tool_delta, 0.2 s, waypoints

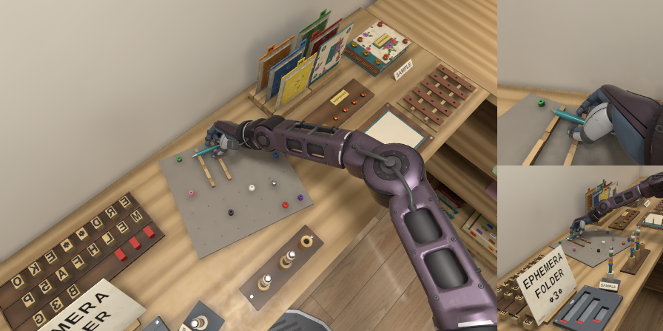R -76 717 392, -51 82 -26, -45 0 89, 14, tips 14 21 104, 13 58 105, 5 37 62, -8 34 56, -18 33 50. Camera 737, 3 90 43, 100 -3 0

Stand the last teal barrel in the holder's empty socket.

R499500500500500499490t500507499i501491498m500500497r500500497l500500498
